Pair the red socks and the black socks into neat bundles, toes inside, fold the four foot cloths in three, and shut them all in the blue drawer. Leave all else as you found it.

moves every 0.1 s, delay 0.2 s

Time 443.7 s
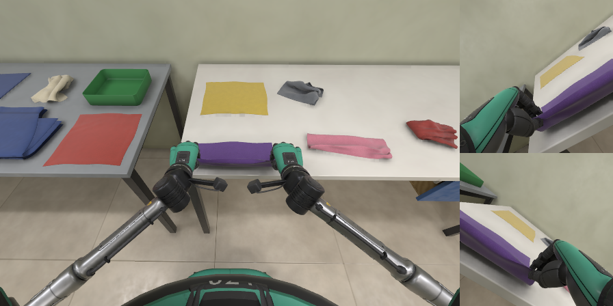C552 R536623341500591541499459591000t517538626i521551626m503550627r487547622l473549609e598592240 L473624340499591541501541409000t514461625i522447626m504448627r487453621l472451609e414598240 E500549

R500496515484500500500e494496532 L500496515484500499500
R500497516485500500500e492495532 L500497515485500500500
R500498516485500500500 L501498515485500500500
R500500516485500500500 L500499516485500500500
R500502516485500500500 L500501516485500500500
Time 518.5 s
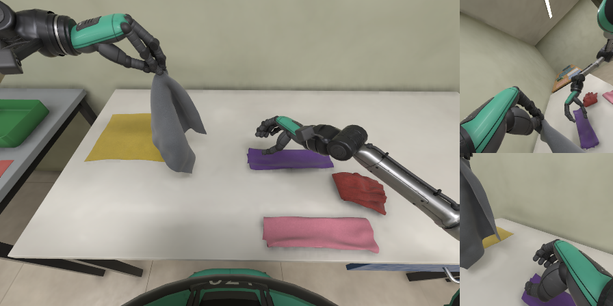C552 R522604344438578503480480596044t515517624i521576625m504576625r487577622l472578609e609579252 L463551341563577511425564487000t511458624i521454624m508447627r488453622l473451609e391567266 E500549

R485493511491494512500 L499499496500509500500
R485494510491494512500 L499499496499509500500
R486494510492495511500 L499500496499508500500
R487495510492495510500 L500499496500508500500
R488496510492495510500 L500499496500508500500
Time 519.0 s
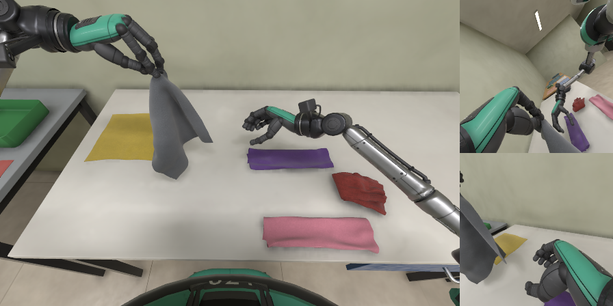C552 R513600349423562484472490596044t515517624i521576625m504576625r487577622l472578609e601582261 L463551339564577501423564499000t511458624i521455624m508448627r488453622l473451609e394566271 E500549

R488496509493496510500 L499499497500507500500
R489497508494496509500 L499500497500506500500
R490497507494496508500 L500500497500506500500
R492497507495497507500 L500499497500505500500
R493498506496498506500 L500499498500505500500
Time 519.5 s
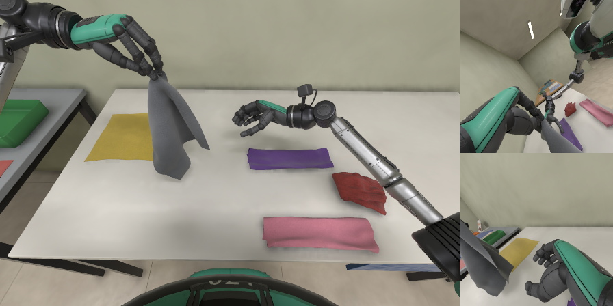C552 R507598353417547471466497594044t515517624i521576625m504576625r487577622l472578609e591585268 L462551337564576494424564508000t511458624i521455624m509447627r488453622l473451609e397566274 E500549

R494498505496498505500 L500500498500504500500
L500500499
hold
hold
hold
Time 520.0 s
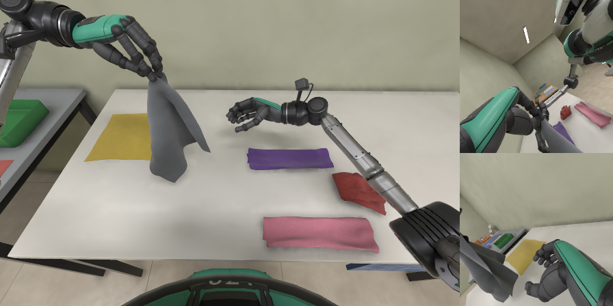C552 R504596355414538465462500593044t515517624i521576625m504576625r487577622l472578609e587585271 L462551336564576490425565513000t511458624i521455624m509447627r488453622l473451609e398565276 E500549

hold
hold
R501500501
hold
R500500500
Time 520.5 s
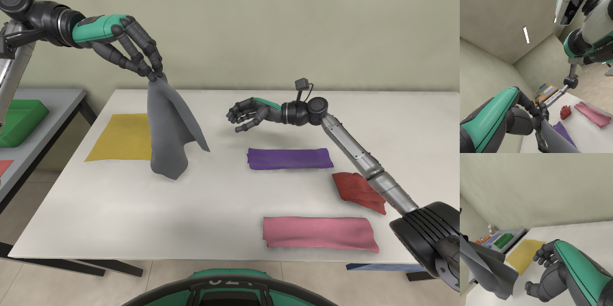C552 R504597355414538465462500593044t515517624i521576625m504576625r487577622l472578609e587585271 L462551336564576490425564512000t511458624i521455624m509447627r488453622l473451609e398565276 E500549

hold
hold
hold
hold
hold
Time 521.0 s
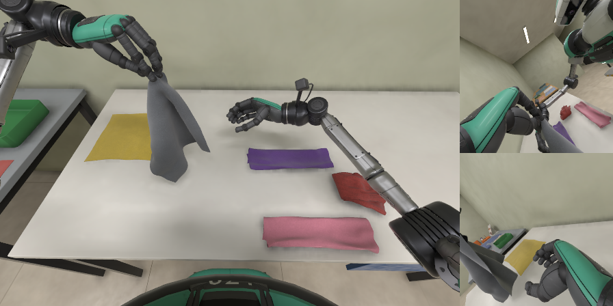C552 R505597355414538465462500593044t515517624i521576625m504576625r487577622l472578609e587585271 L462551336564576490425564512000t511458624i521455624m509447627r488453622l473451609e398565276 E500549

hold
hold
hold
hold
R500500495500502500500t500502500i500498500m500498500r500497500l500497500
R500500489500504500500t500505500i500495500m500495500r500494500l500495500
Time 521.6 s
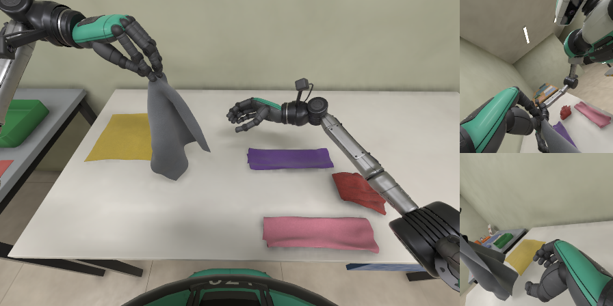C552 R505597355414538465462500593044t515517624i521576625m504576625r487577622l472578609e587585271 L462551336564576490425564512000t511458624i521455624m509447627r488453622l473451609e398565276 E500549

R501500484500506501500m500495500l500495500e516503481
R500499482500508501500t500501500i499500500m500499500
R499500481500509501500t500509498i500496499m500498499
R499500480500509501500t500501500i500498500m500499500
R499501480500510501500t500505500i500497500m500498500
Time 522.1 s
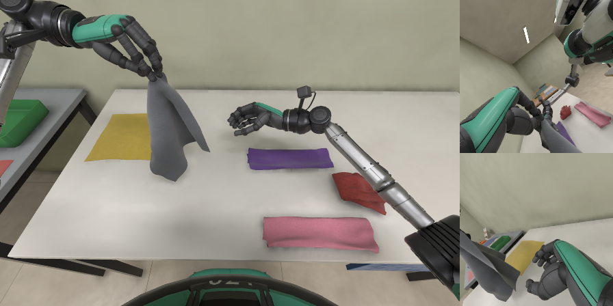C552 R504597348410537476474499596034t515523624i521572625m504572625r487571622l472573609e594587262 L462551336564576490425565512000t511458624i521455624m509447627r488453622l473451609e398565276 E500549

R498501481500511501500t501513497i500493499m500495499
R496501482500512501500t500498500i500501500m500499500
R495501482500512501500m500501500
R494501483500512502500t499491502i500504501
R493500485500513502500
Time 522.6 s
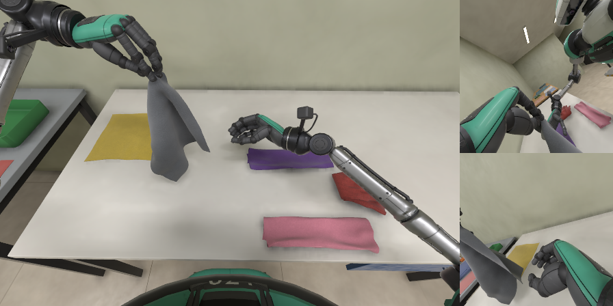C552 R503597340407536493492499600024t516529623i521568625m504568625r487571622l472573609e601587250 L462551336564576490425565512000t511458624i521455624m509447627r488453622l473451609e398565276 E500549

R492501488500513501500
R493502490500514501500
R492502492500514501500
R491502493500514501500
R491503494500514501500
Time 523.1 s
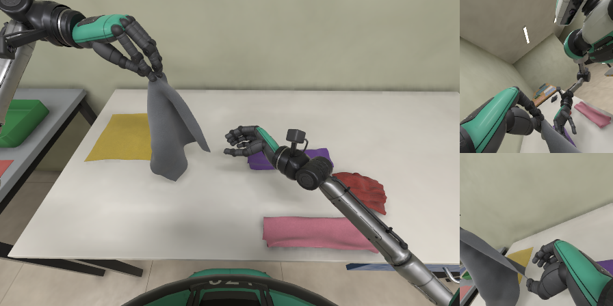C552 R500598333407533517518499598032t515523624i521570625m504570625r487571622l472573609e587599231 L462551336564576490425564512000t511457624i521455624m509447627r488453622l473451609e398565276 E500549

R491504495500514501500
R490503496500513501500e452505471
R489503498500512501500e458501477
R488504499500510501500e466499485
R487504501500507500500e474499492
